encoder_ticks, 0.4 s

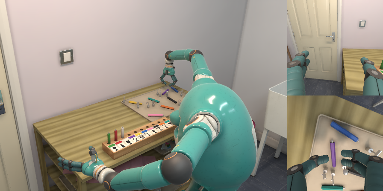R joints 22 102 -42 49 -56 73 -27, 274 -778 60, -1 1 -100, -95 32 1, 26, tips 0 -22 129, 12 21 131, -12 21 131. L joints 66 103 -82 115 -99 -34 -87, 536 332 205, 83 -55 -5, -55 -83 -6, 126, tips 0 75 145, 12 -74 147, -12 -74 147. Torso joints 452. Base. Camera 102 1246 977, 16 -88 -45, -98 -19 3
2297,3209,1569,2604,1415,2873,1744,26,0,-22,129,12,21,131,-12,21,131,2793,3225,1111,3358,923,1659,1055,126,0,75,145,12,-74,147,-12,-74,147,452,0,0,2048

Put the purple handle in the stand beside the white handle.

2328,3179,1569,2572,1381,2885,1742,26,0,-22,129,12,21,131,-12,20,131,2793,3224,1111,3359,923,1660,1055,126,0,75,145,12,-74,147,-12,-74,147,452,0,0,2048
